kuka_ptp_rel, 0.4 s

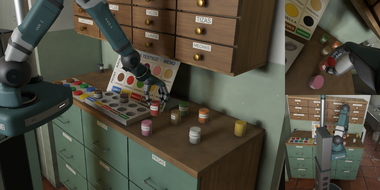R joints -51 29 119 -5 -1, 379 422 982, 1 0 -100, 62 79 0, 37, tips 15 22 124, 22 74 125, 4 74 125. Torso joints 707. Base. Camera 893 -644 1500, -44 81 -38, 88 47 0

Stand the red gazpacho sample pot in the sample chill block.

PTP_REL {A1 -10.43, A2 -1.34, A3 4.65, A4 -3.63, A5 -0.15}
GRIP(22.4)
